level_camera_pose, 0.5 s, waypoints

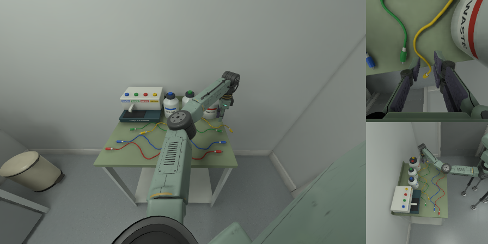R 234 487 598, -1 100 0, 18 0 98, 26. Base. Head -30 41. Camera 557, 0 66 75, 100 0 0
R558622400499600500518500598026 B500500500 E500500

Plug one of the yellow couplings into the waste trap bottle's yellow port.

R559624400500600500518500598026
